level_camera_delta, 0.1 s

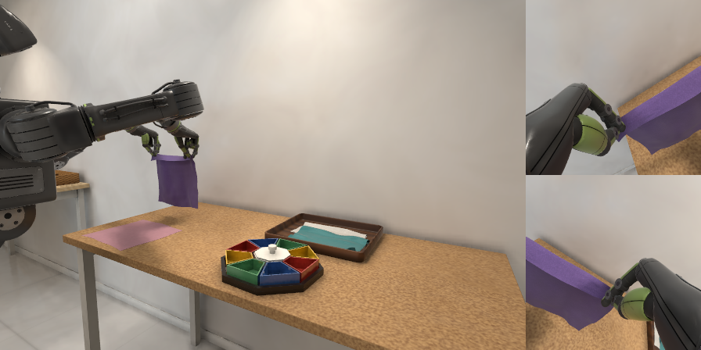R -296 106 1223, 6 97 22, 51 -22 83, 0, tips 12 56 119, 23 43 123, 5 69 124, -10 43 56, -22 42 51. L -466 108 1342, 17 98 14, -52 21 -83, 0, tips 13 -44 120, 23 -43 123, 6 -54 122, -10 -43 56, -22 -42 51. Base. Camera 386, 0 14 99, 100 -1 0

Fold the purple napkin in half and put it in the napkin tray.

R488480481501500499500t507521487i495489494m500489497r500500500l501499501 L487480481501500499500t506478489i495512493m499509496r500500500l501501500 B500500500
